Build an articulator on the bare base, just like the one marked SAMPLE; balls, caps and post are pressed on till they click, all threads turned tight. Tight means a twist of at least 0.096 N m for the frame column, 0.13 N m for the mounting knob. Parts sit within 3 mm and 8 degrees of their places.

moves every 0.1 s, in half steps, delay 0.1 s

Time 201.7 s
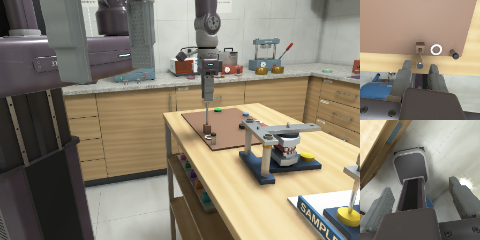C519 R482504317501600500455500410094e441392330 L520546446500600500509500400030e507420441

hold
L496514498
Re501500498 L496528498e507528503
Re500498500 L496532498e502532501
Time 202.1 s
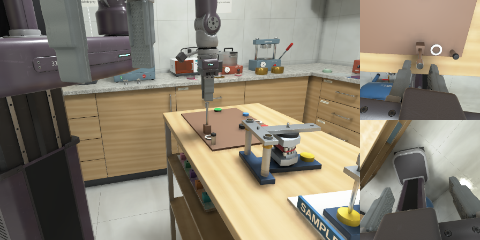C519 R482504317501600500455500410094e441392330 L520548446500600500509500400030e509423441

L498526499e500526500
Re495504502 L498514499e498516499
hold
hold
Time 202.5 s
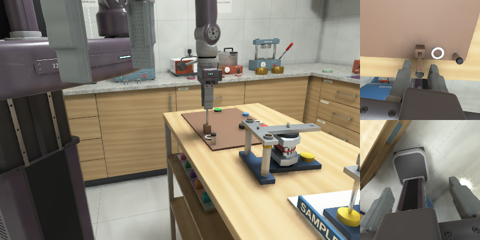C519 R482504317501600500455500410094e440392331 L520553446500600500509500400030e508427441

hold
L498498499500500500469
hold
hold
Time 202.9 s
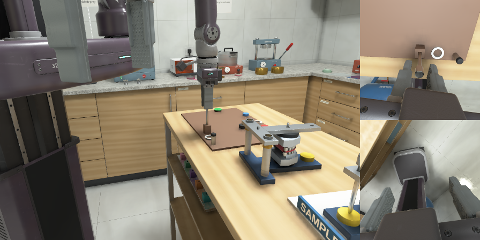C519 R482504317501600500455500410094e441392331 L520553446500600500509500400013e508427441

hold
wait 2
L498478499
L498454499
L498432499
